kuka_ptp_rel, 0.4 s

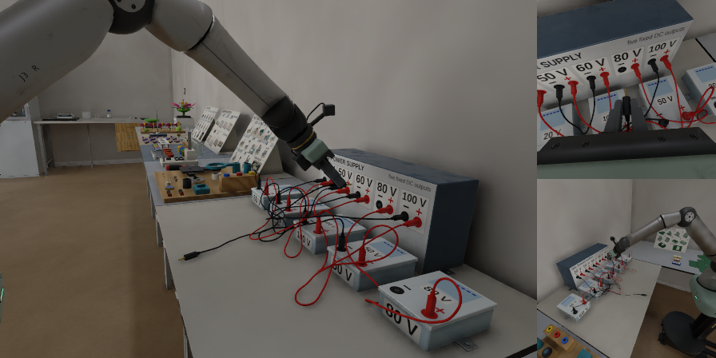R joints 3 44 15 78 -64 33 -104, 791 10 185, 63 -27 -72, -40 -92 0, 13. Torso joints 502. Base. Camera 236 -508 375, 55 80 -25, 83 -56 3

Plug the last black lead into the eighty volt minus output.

PTP_REL {A1 7.22, A2 9.86, A3 6.30, A4 -9.87, A5 1.96, A6 -6.34, A7 -17.78}
GRIP(0.1)
